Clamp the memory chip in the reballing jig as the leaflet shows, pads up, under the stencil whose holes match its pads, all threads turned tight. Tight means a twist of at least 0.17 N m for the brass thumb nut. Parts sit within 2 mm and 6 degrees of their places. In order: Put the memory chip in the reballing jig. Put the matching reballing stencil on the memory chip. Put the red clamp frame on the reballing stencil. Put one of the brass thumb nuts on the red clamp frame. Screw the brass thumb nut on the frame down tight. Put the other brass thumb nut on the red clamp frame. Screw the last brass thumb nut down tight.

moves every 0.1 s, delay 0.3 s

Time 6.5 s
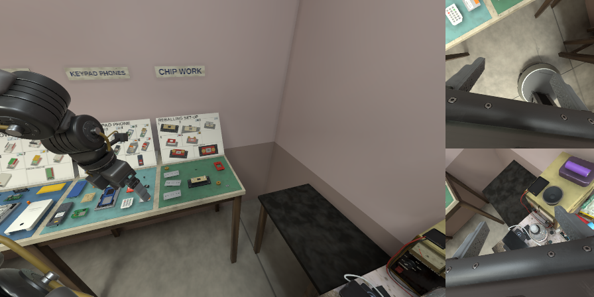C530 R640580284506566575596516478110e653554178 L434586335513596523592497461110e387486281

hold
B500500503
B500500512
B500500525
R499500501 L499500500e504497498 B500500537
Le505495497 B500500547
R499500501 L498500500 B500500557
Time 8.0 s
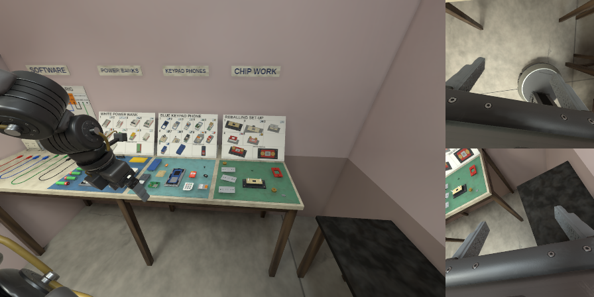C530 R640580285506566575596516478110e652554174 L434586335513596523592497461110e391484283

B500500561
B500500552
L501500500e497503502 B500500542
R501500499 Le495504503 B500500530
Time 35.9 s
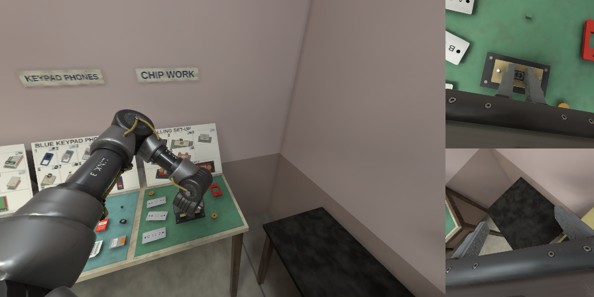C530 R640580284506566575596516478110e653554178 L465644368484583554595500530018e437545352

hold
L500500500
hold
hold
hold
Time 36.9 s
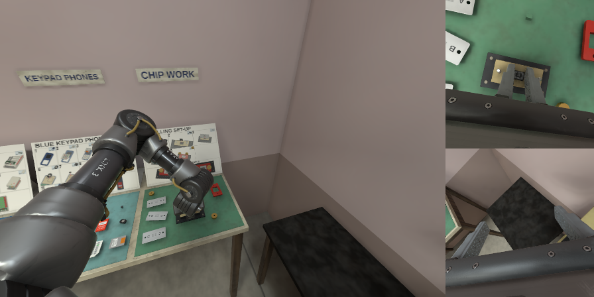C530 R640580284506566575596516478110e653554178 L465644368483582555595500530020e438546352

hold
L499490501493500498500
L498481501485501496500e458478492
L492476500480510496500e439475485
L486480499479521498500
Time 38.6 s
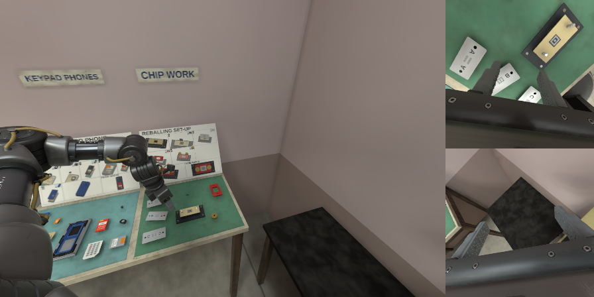C530 R640580284506566575596516478110e653554178 L444635366515598515570500429062e381548328

L481514498503529494500
L486523499502521496500
L493524499501511498500
L498519499
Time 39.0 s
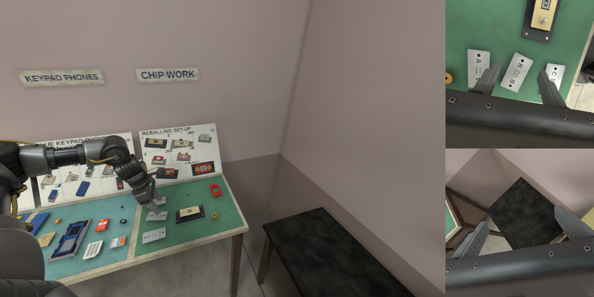C530 R640580284506566575596516478110e653554178 L434635365527596505526498403062e372552320

L500510499
hold
hold
L500500500
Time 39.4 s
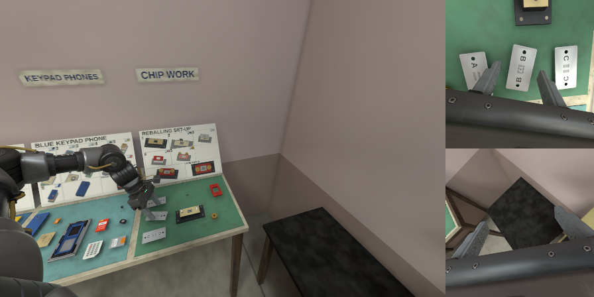C530 R640580284506566575596516478110e653554178 L430644364533594500501499400062e371555319

hold
L500503500500500500491
L501509498501499500500
L502513497501498501500
L502512498
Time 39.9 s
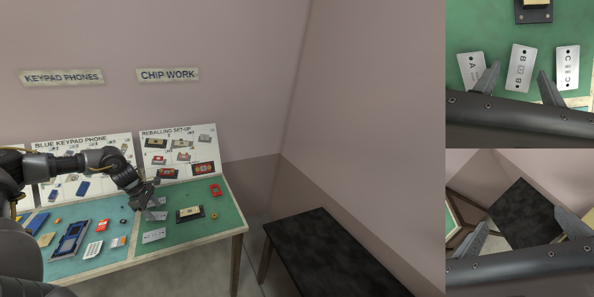C530 R640580284506566575596516478110e653554178 L430645364533594500501500400062e371555319

L501507500
hold
hold
L500500499500500499487
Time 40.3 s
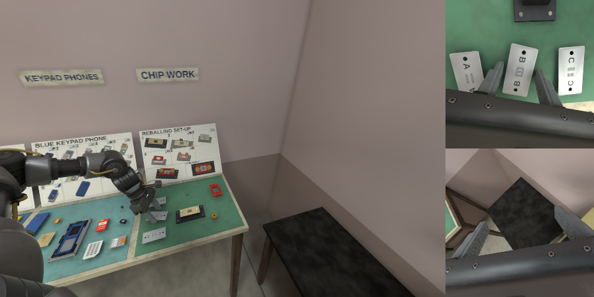C530 R640580284506566575596516478110e654554178 L430649363532595501503501400053e372557320

hold
hold
hold
hold
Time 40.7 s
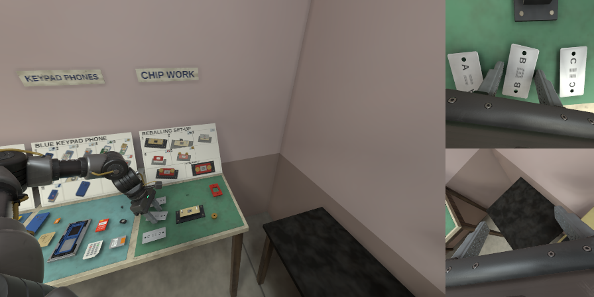C530 R640580284506566575596516478110e653554178 L430650363532595502503501400053e372557320

hold
L500487500
L502474500
L512463501500497501500
L525463502499495501500
L541474505500491501500
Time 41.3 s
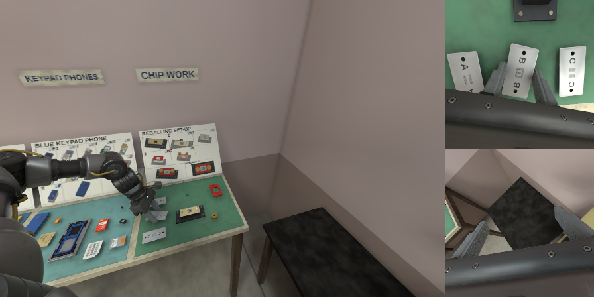C530 R640580284506566575596516478110e653554178 L430649363533594501503501400044e371557319

L552489506500489500500
L557499506500488500500
L555503505500488499500e536493531
L546506504501490499500
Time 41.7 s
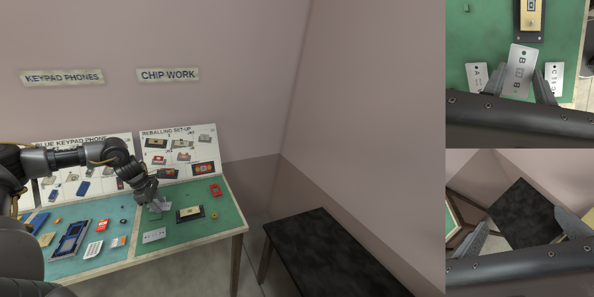C530 R640580284506566575596516478110e654554178 L439635364532595504510501400044e374553322

L533511502501493499500
L519512501
L508511501500498499500
hold
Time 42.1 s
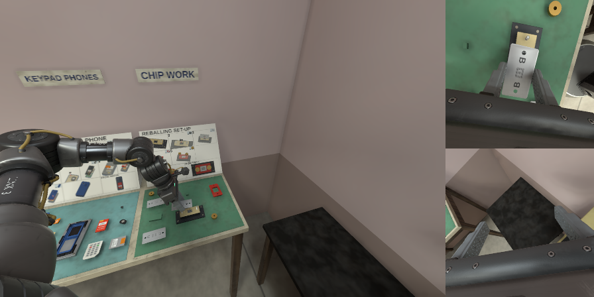C530 R640580284506566575596516478110e653554178 L460636366531595509525501403044e387550333

hold
hold
hold
hold
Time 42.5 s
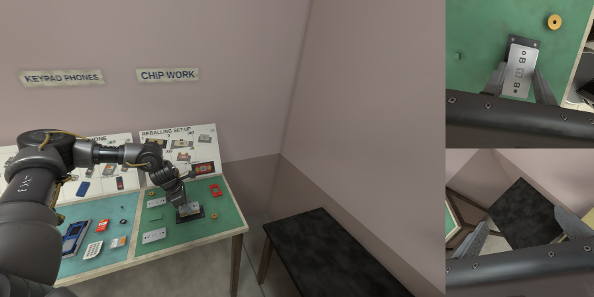C530 R640580284506566575596516478110e653554178 L466641367532594510529501404044e391552336

L500501500
L500502500
L501504500
L501504500
L500505500
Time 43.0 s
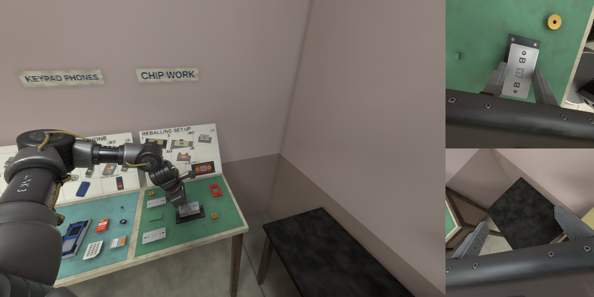C530 R640580284506566575596516478110e653554178 L466641367532594510529501404044e391552336

L500506500
L500506500
L500506500
L499506500
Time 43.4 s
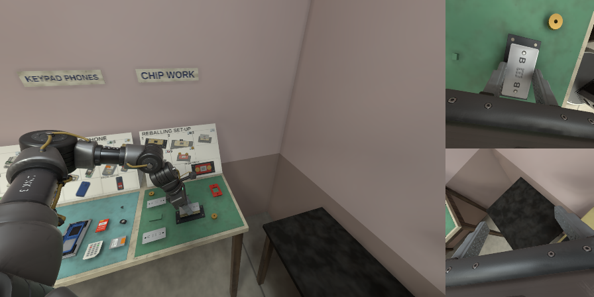C530 R640580284506566575596516478110e653554178 L466642367532594510529501404044e391553337

L499506500
L500506500
L500505500
hold
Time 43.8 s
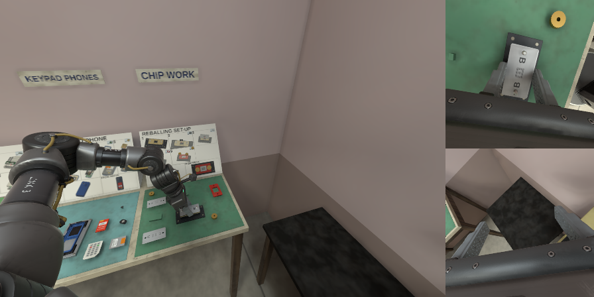C530 R640580284506566575596516478110e653554178 L466645367532594510529501404044e392554337

hold
L500501499500500500510
hold
hold
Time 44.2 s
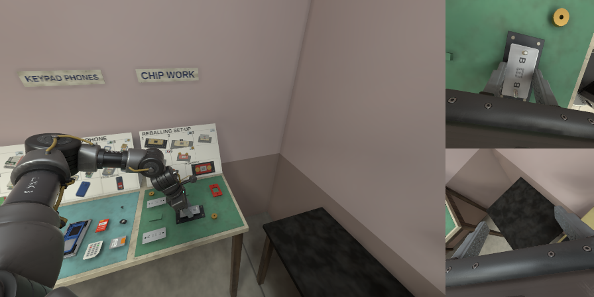C530 R640580284506566575596516478110e653554178 L466647367532594510529501404044e392555337

hold
hold
L500499500
hold
hold
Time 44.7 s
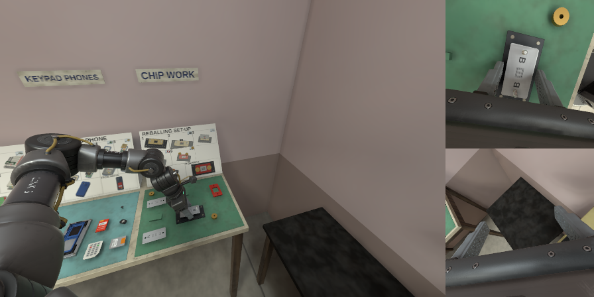C530 R640580284506566575596516478110e653554178 L466647367532594510529501404054e392556337

hold
L500489500
L501478502500498501513
L507471508499490502500
L513473515497480503500
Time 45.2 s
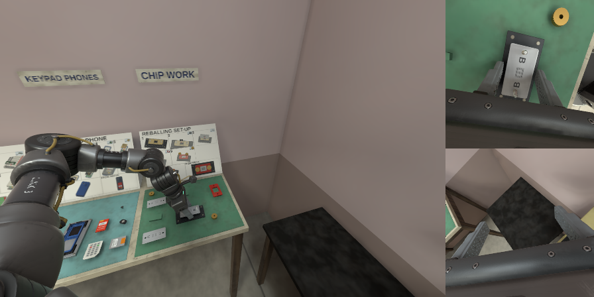C530 R640580284506566575596516478110e653554178 L466647366532594510529501404054e392556337

L518483522496470504500e532483517
L520494526497465505500
L521500527498463504500
L521500526499463503500
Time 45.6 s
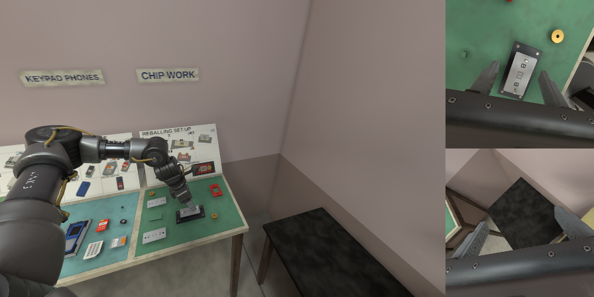C530 R640580284506566575596516478110e654554178 L469636371527595513546499411067e395551339

L520500526501462502500
L521500526502462502500
L521500527503462501500
L522499527505463501500
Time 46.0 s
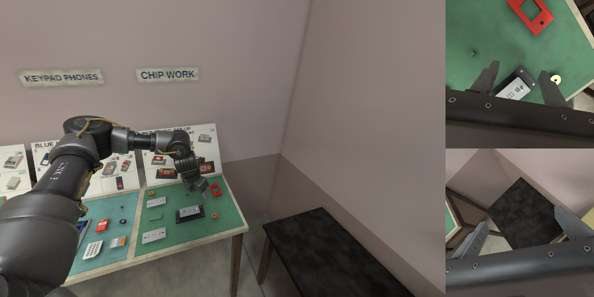C530 R640580284506566575596516478110e653554178 L477635381513597521584500445067e412547346

L521501527506463500500e550501506
L520504525507465499500
L516511522507470499500
L512520516506478499500
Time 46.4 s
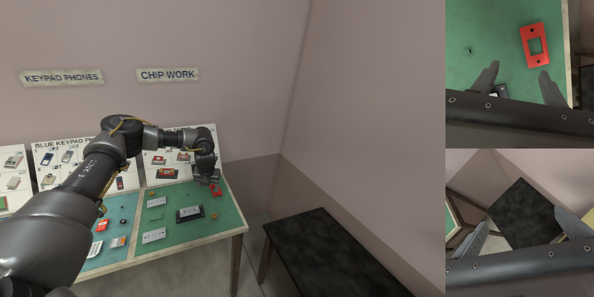C530 R640580284506566575596516478110e653554178 L486635392499596528600503494067e431548351

L506522509504488500500
L502518503502496500500
L500509500
L499504499
